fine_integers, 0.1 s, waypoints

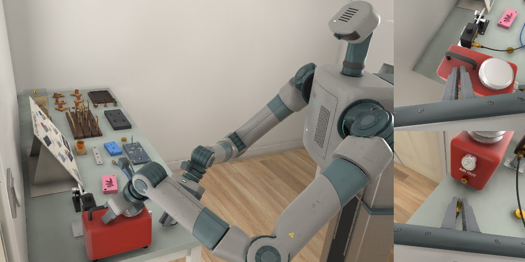R 612 39 33, 50 49 -71, 69 -73 -2, 12. L 783 155 142, 49 -40 -77, -63 -77 0, 6. Base. Camera 628 1070 847, -9 -91 -41, -100 8 6
61164,3898,3279,-24729,-9744,-10099,1235,78295,15529,14184,26020,-9248,9267,627,0,0,0

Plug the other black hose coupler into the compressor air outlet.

61256,3766,2067,-24651,-9970,-10162,0,78294,15503,12842,26139,-9427,9020,818,18,6,6
